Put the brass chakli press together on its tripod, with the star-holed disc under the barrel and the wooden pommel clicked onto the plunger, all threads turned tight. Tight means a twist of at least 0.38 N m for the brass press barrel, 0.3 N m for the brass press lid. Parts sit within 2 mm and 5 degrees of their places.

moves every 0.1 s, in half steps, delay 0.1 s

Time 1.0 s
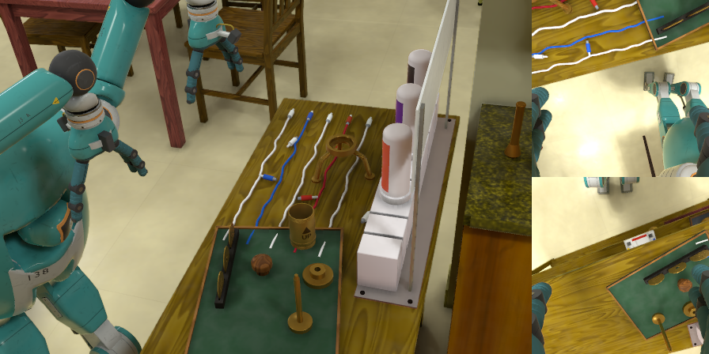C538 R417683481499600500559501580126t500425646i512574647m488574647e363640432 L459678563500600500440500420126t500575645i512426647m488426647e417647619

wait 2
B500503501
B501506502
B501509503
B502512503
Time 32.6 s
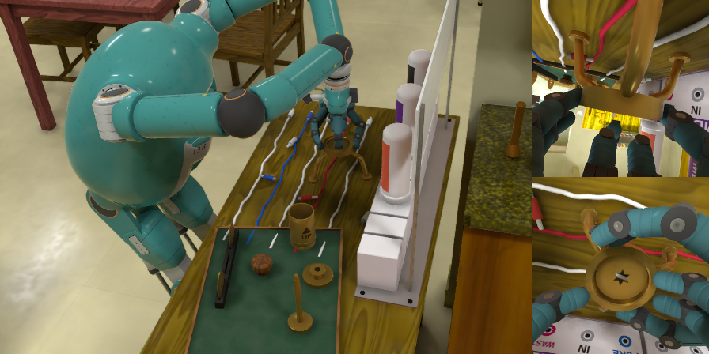C538 R526733582501600500508500600055t500464633i512536636m488536636e475676527 L526739583493544410599514499071t500543647i512460649m488449647e515677700

R490454478t500499501
R490460476
R492470475
R494484485
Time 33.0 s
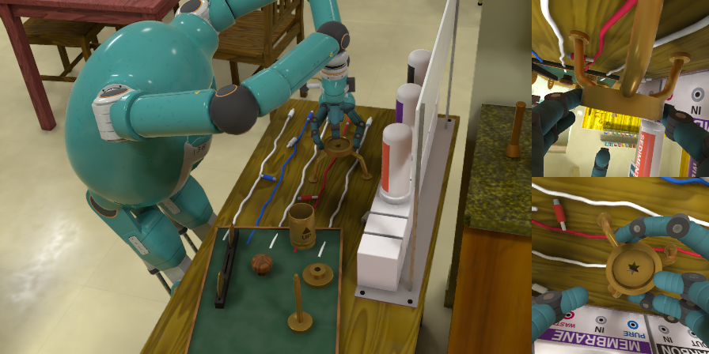C538 R524725577501600500508500600056t500464634i512536636m488536636e472673523 L526739583493544410599514499071t500543647i512460649m488449647e515677700

hold
hold
hold
Rt500498502i500502501m500501501
Rt500489508i500510507m500510507
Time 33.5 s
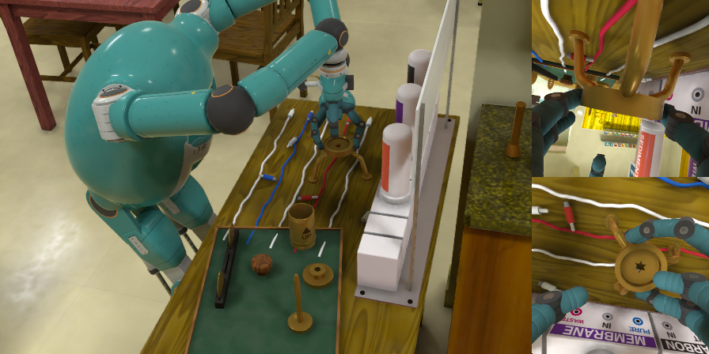C538 R524724576500600500508500600056t500463634i512536636m488536636e471673523 L526739583493544410599514499071t500543647i512460649m488449647e515677700

Rt500476512i500524511m500523511
Rt500469508i500527509m500527509
Rt500477504i500522504m500522504
Rt500487500i500512501
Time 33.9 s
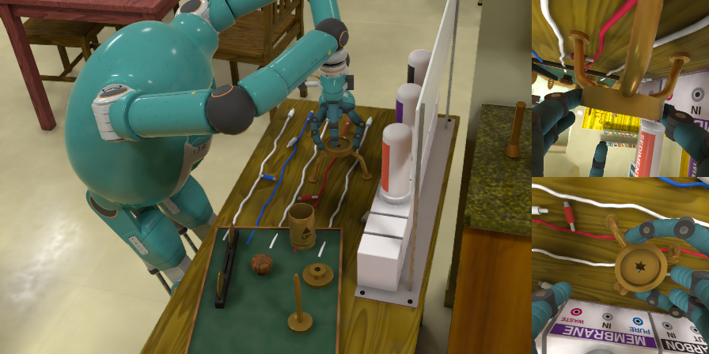C538 R524724576500600500508500600111t500435646i512563647m488563647e471673523 L526739583493544410599514499071t500543647i512460649m488449647e515677700

Rt500494499i500508499m500508499
hold
hold
R496490491500484500500t500510500i500492500m500491500e492492492
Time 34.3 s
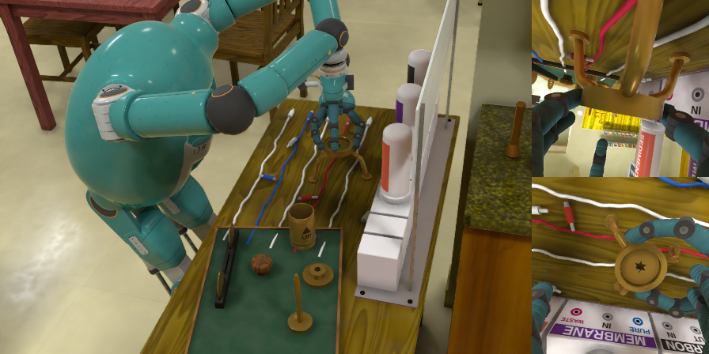C538 R524724576500600500508500600126t500426646i512573647m488573646e472673523 L526739583493544410599514499071t500543647i512460649m488449647e515677700

R490482476500466500500t500512500i500488500m500487500e486490483
R480484449500446500500t500511500i500488500m500488500e472500461
R471496423500430500500t500508500i500489500m500489500e458508438
R465504406498424500500t500506500i500489500m500488500
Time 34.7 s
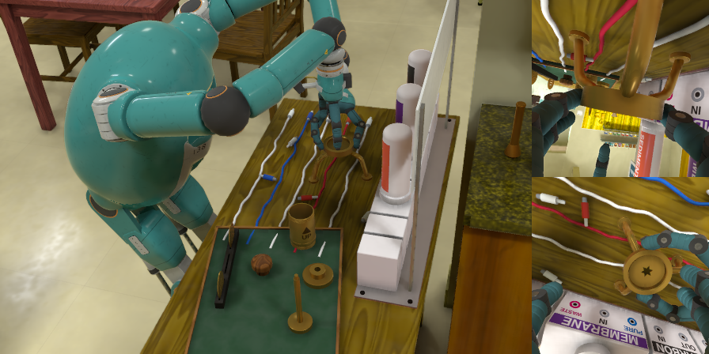C538 R521721569500600500477500597105t500438646i512560647m488560647e465672514 L526739583493544410599514499071t500543647i512460649m488449647e515677700

R462506402498422500500t500505500i500489500m500488500
R460510403498420500500t500506499i500489500m500490500
R462510404498422500500t500507499i500496500m500495500
R462510402498422500500t500508500i500496500m500497500e434512448
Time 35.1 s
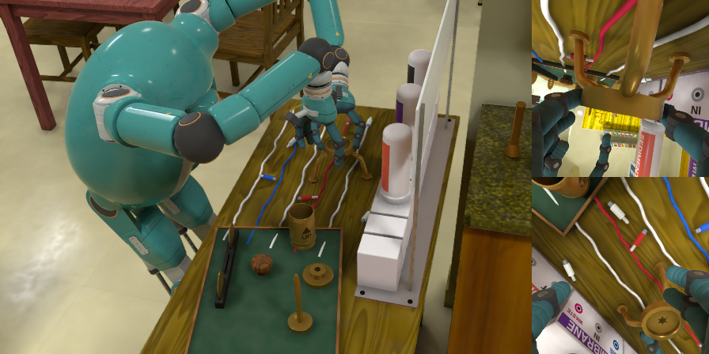C538 R512723548501600500427500569084t500446646i512547647m488546647e452677500 L526739583493544410599514499071t500543647i512460649m488449647e515677700

R462510404499420502500t500503500i500499500m500499500e431510453
R463510406500420502500t500505501i500491500m500492500e432510457
R465514414500424500500t500501500i500498500m500499500
R475518438498440500500t500502500i500499500m500499500
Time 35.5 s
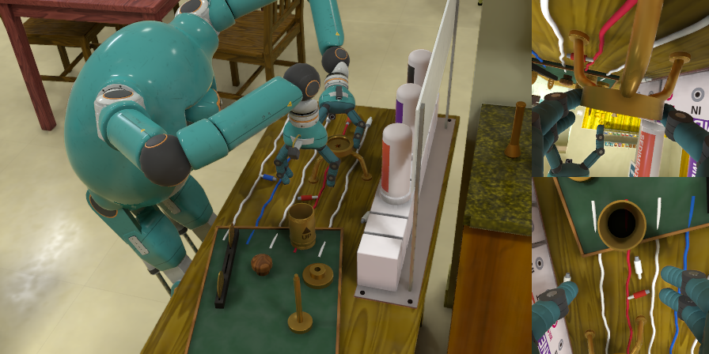C538 R504725527500600500402500517073t500452646i512542647m488542647e437679491 L526739583493544410599514499071t500543647i512460649m488449647e515677700

R485522464498456500500t500502500i500502500m500502500
R497514486498476500500
Rt500502500
R500500500500500500500m500501500
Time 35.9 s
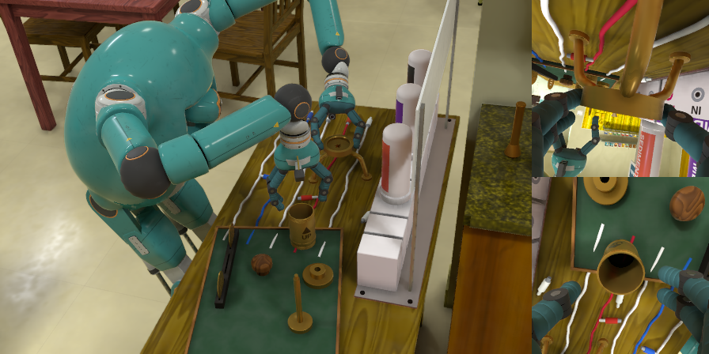C538 R501729520500600500401500490072t500454646i512543647m488543647e434681489 L526739583493544410599514499071t500543647i512460649m488449647e515677700

hold
R500502500
R500516502
R499530502
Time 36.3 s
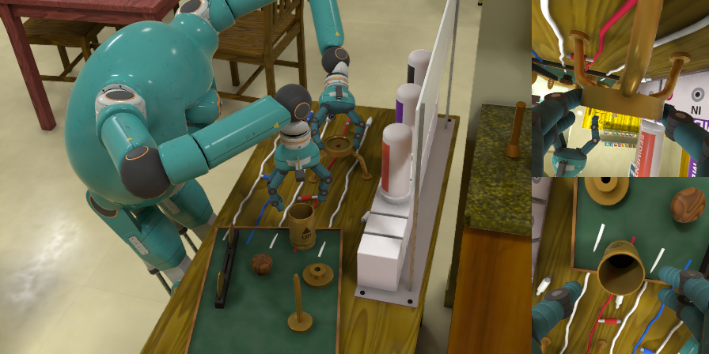C538 R501729520500600500400500490072t500455646i512543647m488544647e434681489 L526739583493544410599514499071t500543647i512460649m488449647e515677699

R498538500
R498538500
R500532500
R500524500502500500500
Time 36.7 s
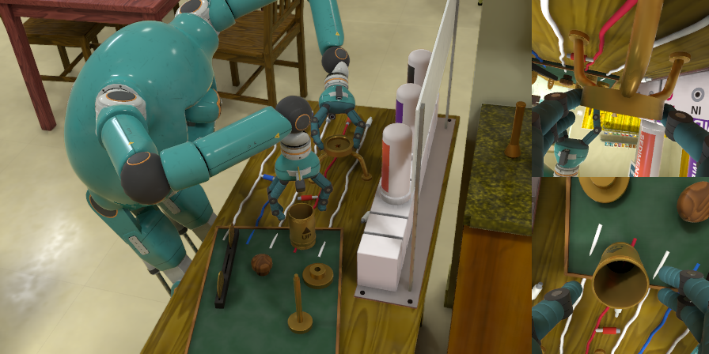C538 R501737520500600500400500490072t500455646i512543647m488544647e434685488 L526739583493544410599514499071t500543647i512460649m488449647e515677700

R500512500
hold
hold
Rt500504500i500495500m500495500
hold
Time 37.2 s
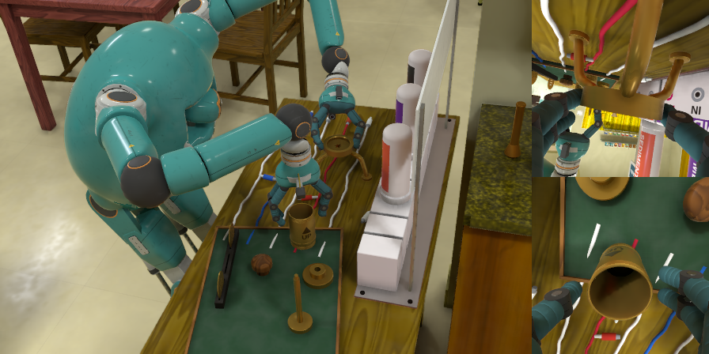C538 R501739520500600501400500490070t500456646i512543647m488543647e433685488 L526739583493544410599514499071t500543647i512460649m488449647e515677700

Rt500504500i500495500m500495500
Rt500505500i500495500m500495500
Ri500495500m500495500
Rt500505500i500495500m500495500
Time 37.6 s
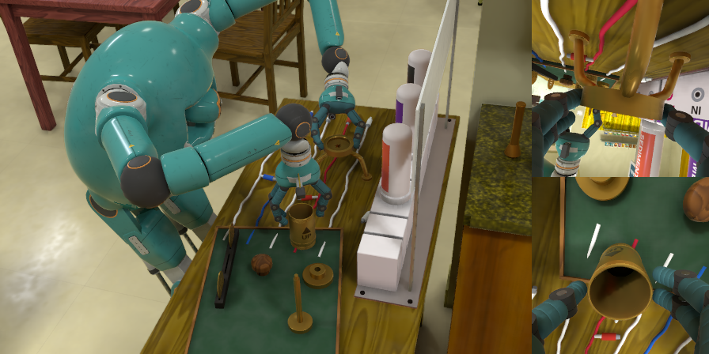C538 R501739520500600501400500490058t500461646i512536647m488536647e433685488 L526739583493544410599514499071t500543647i512460649m488449647e515677700

Rt500505500i500495500m500495500
Rt500505500i500495500m500495500
Rt500506500i500494500m500495500
Rt500500499i500499500m500499500
Rt500514497i500490498m500490498
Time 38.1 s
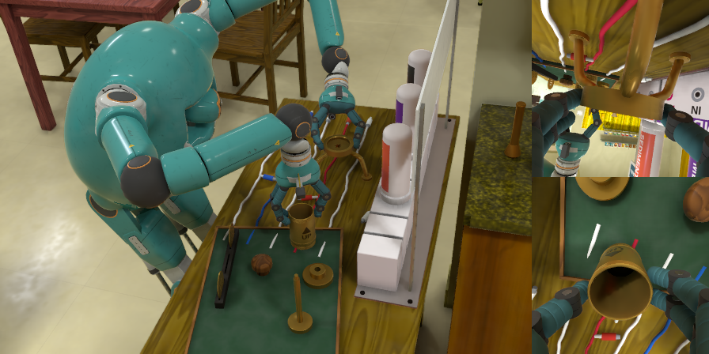C538 R501739520500600501400500490048t500466646i512531647m488531647e433685488 L526739583493544410599514499071t500543647i512460649m488449647e515677700

Rt500527491i500480494m500481494
Rt500536486i500473491m500473491
Ri500473491
R500492502t500535486i500472491m500473491
R502476508500496500500
R510462526500492500500
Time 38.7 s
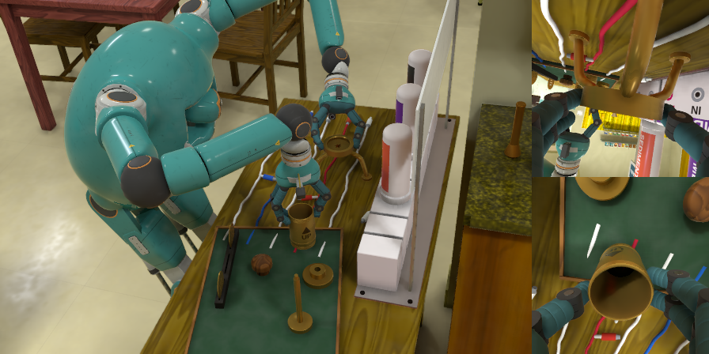C538 R501738520500600501401500490046t500468645i512531647m488530646e434685488 L526739583493544410599514499071t500543647i512460649m488449647e515677700

R521454553500488500500e540478521
R529454575500484500500
R537456592500484498500
R538462598500484500500
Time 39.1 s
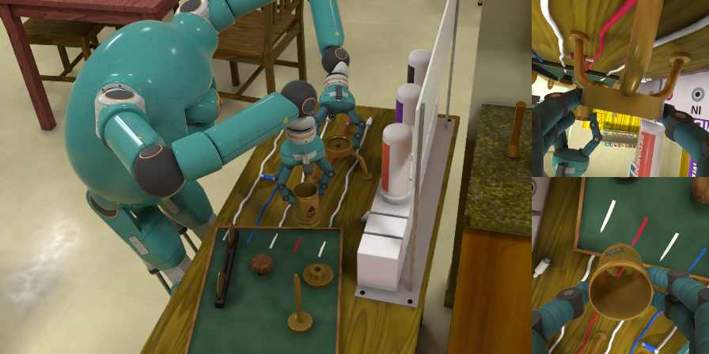C538 R506729533500600500402500480046t500468645i512531647m488530646e445681494 L526739583493544410599514499071t500543647i512460649m488449647e515677699

R539462600500484500500
R539462600500482500500e573478563
R539462600500484500500e565476566
R537462600500484500500e563476573
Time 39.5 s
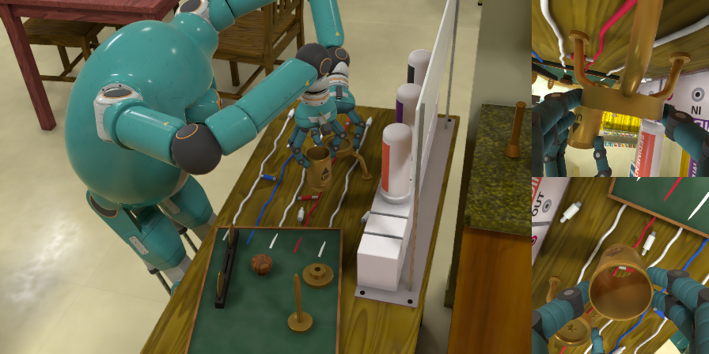C538 R515722554500600500405500468046t500468645i512531647m488530646e462677508 L526739583493544410599514499071t500543647i512460649m488449647e515677700

R539460600500484498500e556476577
R537470594500482498500e555484581
R534478589500482500500e544484578
R525498568500486500500
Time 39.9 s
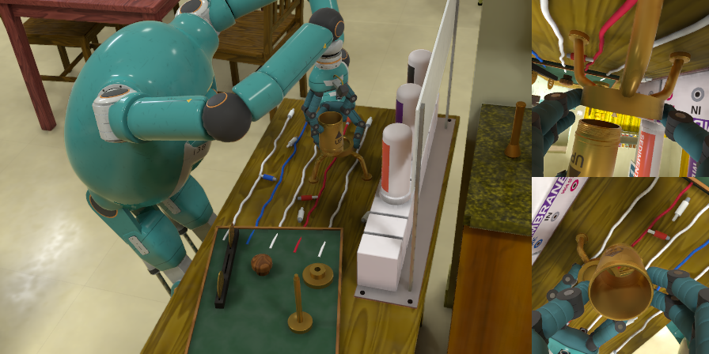C538 R523714575500600500410500456046t500468645i512531647m488530646e473673525 L526739583493544410599514499071t500543647i512460649m488449647e515677699

R516514541500490498500
R508522515500494500500
R502512501502496500500
hold
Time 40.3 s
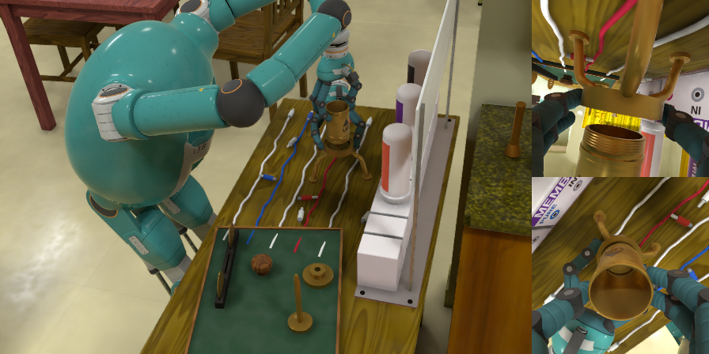C538 R526717583500600499413499450046t500468645i512531647m488530646e476675530 L526739583493544410599514499071t500543647i512460649m488449647e515677700

hold
hold
R498500500500498500500
R499502502500494500500
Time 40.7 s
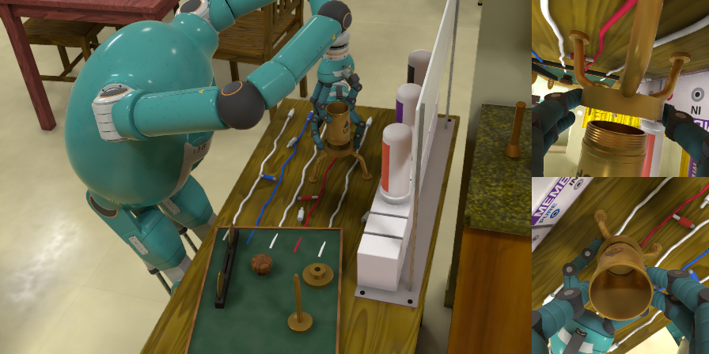C538 R526717583500600500414500449046t500468645i512531647m488530646e476675529 L526739583493544410599514499071t500543647i512460649m488449647e515677699

R500504502500490500500
R500506502500488502500
R500506500500488502500
R498508500500486500500
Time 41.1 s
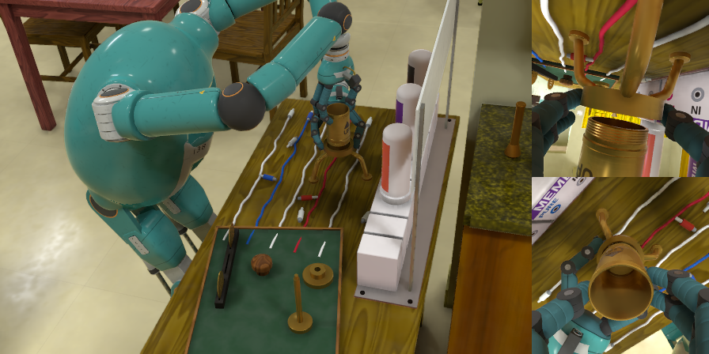C538 R526719583499600500418500443046t500468645i512531647m488530646e476676530 L526739583493544410599514499071t500543647i512460649m488449647e515677699

R498508500500484500500
R500508500500482500500
R500508500500486500500
R500508502
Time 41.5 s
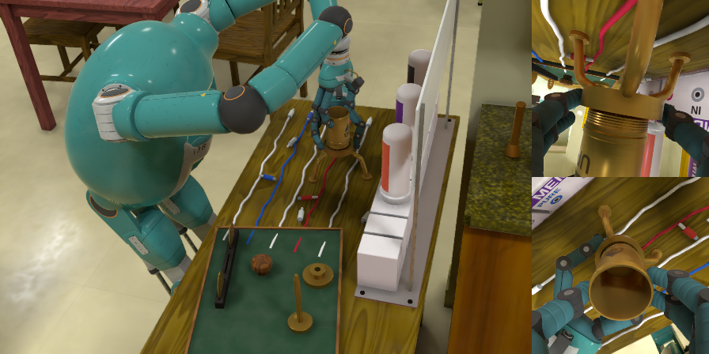C538 R526721583499600500425500433046t500468645i512531647m488530646e477678529 L526739583493544410599514499071t500543647i512460649m488449647e515677699

R500506500
hold
hold
R500502500500526500500
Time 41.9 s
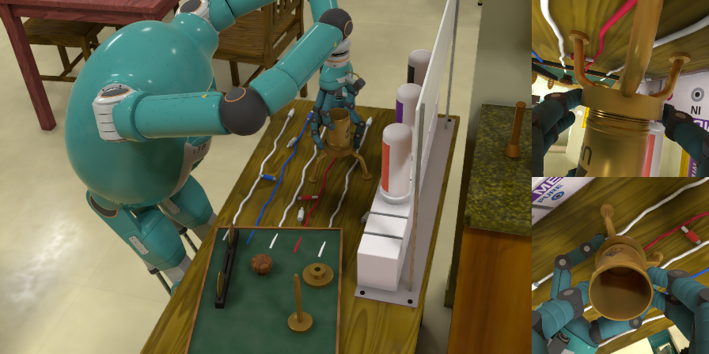C538 R526722584499600500426500432046t500468645i512531647m488530646e477678529 L526739583493544410599514499071t500543647i512460649m488449647e515677700

R500502500500558500500e498494499
R500502498500584500500
R500502498500600500500e495488497
R500502498500608500500
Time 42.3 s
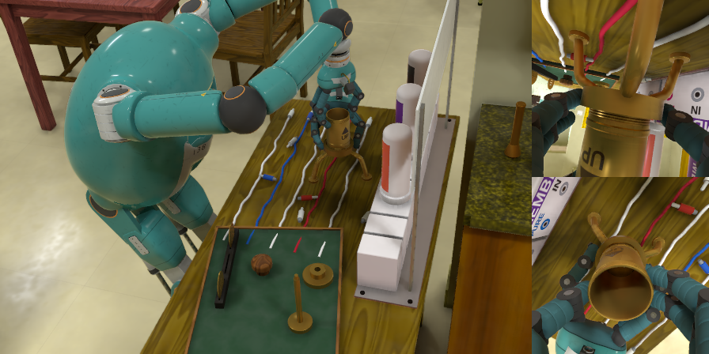C538 R526722584500600500401500483046t500468645i512531646m488530646e476676529 L526739583493544410599514499071t500543647i512460649m488449647e515677700

R500502498500610500500
R500502498500610502500e496488499
R500502498502610500500
R498502499500608500500e493484498
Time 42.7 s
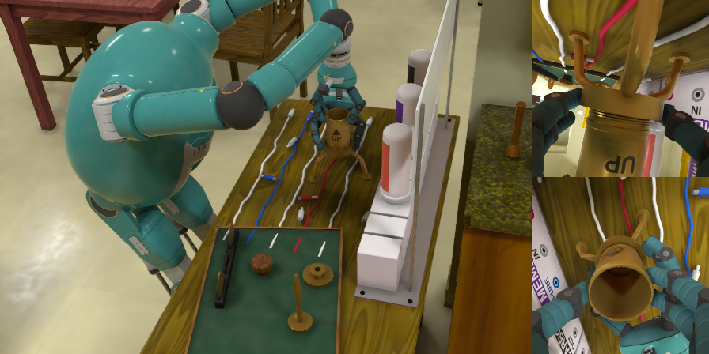C538 R526722583500600501420500560046t500468645i512531646m488530646e475674529 L526739583493544410599514499071t500543647i512460649m488449647e515677699

R498502499500610502500
R500502498500610500500
R498502499500610500500e495486497
R498502499500610500500
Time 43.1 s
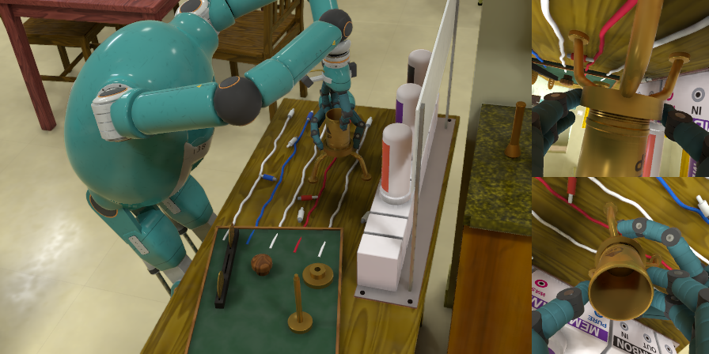C538 R526722583501600500490500599046t500468645i512531646m488530646e474671529 L525739583493544410599514499071t500542647i512460649m488449647e515677699

R498502500502610500500e494484501
R498502500502610500500
R496502501502610501500e494484501
R496500501500610502500
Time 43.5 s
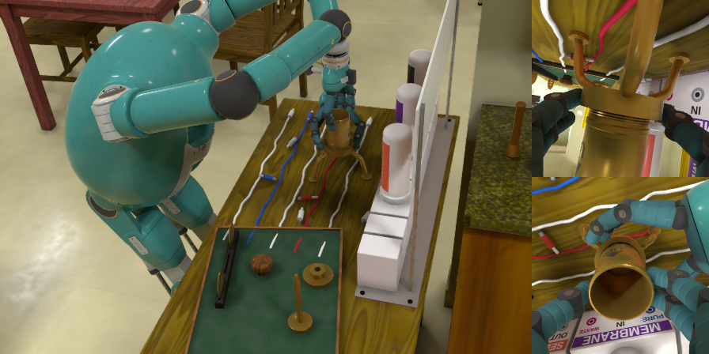C538 R526722583501600500565499576046t500468645i512531647m488530646e473668529 L526739583493544410599514499071t500542647i512460649m488449647e515677700

R496500501500610500500e493478506
R497502503502608500500
R497500503502608500500e493480506
R497500503502610500500
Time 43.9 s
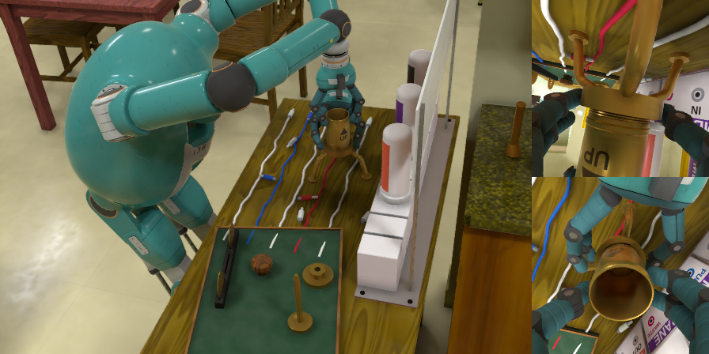C538 R526722583501600500600500504046t500468645i512531647m488530646e472663531 L526739583493544410599514499071t500542647i512460649m488449647e515677700

R497500503500610500500e494478510
R499500504500610502500
R499502504502608500500e495478512
R499500504502610500500
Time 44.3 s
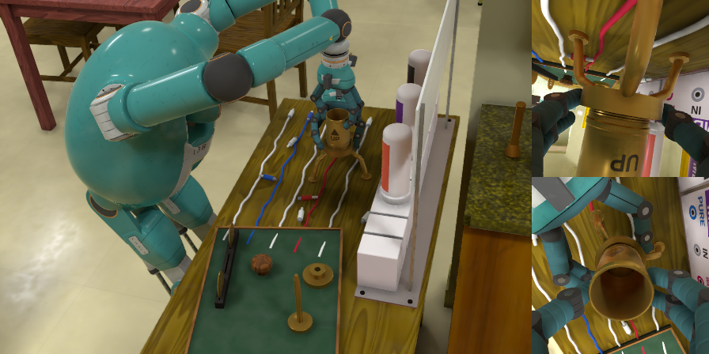C538 R526722583500600499571500430046t500468645i512531647m488531646e471659533 L525739583493544410599514499071t500542647i512460649m488449647e515677699

R499500504500610500500
R499500504500610500500e493478514
R501500504502608500500t500533487i500471490
R501500504502608500500e492476516
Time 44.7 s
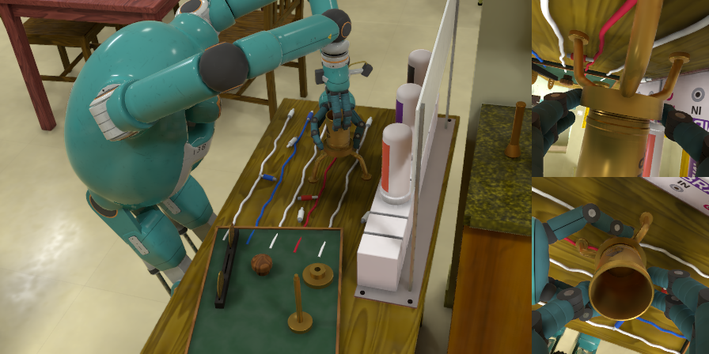C538 R526722583500600500487500401046t500468645i512531646m488530646e469655535 L525739583493544410599514499071t500542647i512460649m488449647e515677699

R501500504500606500500
R501500504500584500500
R499500502502558500500e494484510
R499502502502542500500e487464530
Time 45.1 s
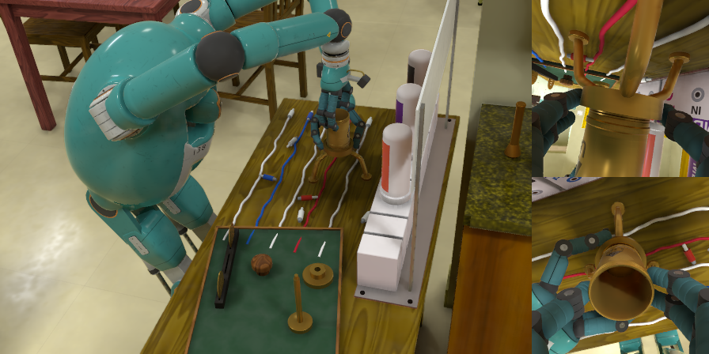C538 R526722583500600500439500421046t500468645i512531646m488530646e468651538 L526739583493544410599514499071t500542647i512460649m488449647e515677700

R499500502500522500500e487466532
R499500502
hold
hold
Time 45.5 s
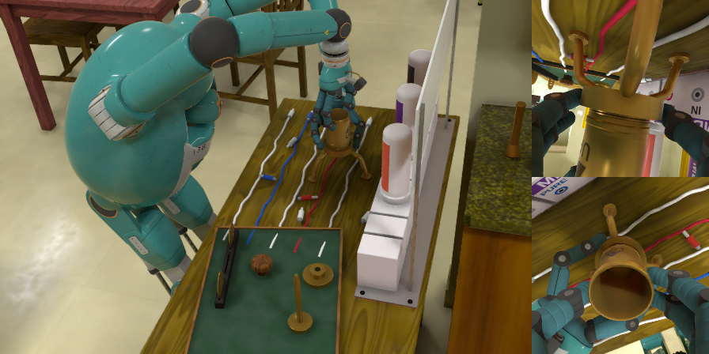C538 R526723583500600500431499428046t500468645i512531646m488530646e466646542 L526739583493544410599514499071t500542647i512460649m488449647e515677700

R500498500500500500500
hold
hold
hold
R500498500500500500500
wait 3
R499500502500498500500t500531489i500474491m500475492
R499502502502496500500t500514497i500488498m500488498
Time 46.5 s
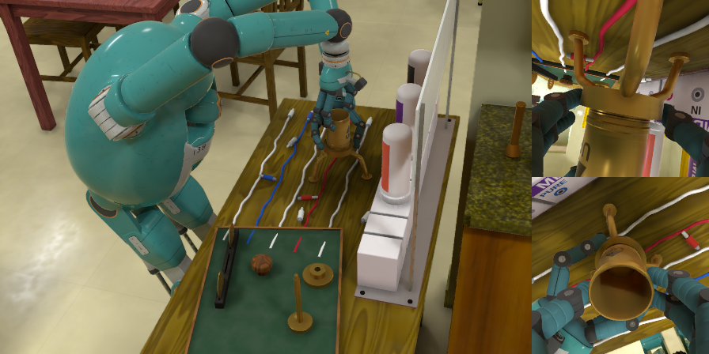C538 R526722583499600499431499428046t500468645i512531646m488530646e466646542 L526739583493544410599514499071t500543647i512460649m488449647e515677699

R499502502502490500500t500499500i500500501m500500501
R499502502500476500500t500498500i500501500m500501500
R499502502500444500500t500497500i500502500m500502500
R500502500500412500500t500497500i500503500m500503500e509518486
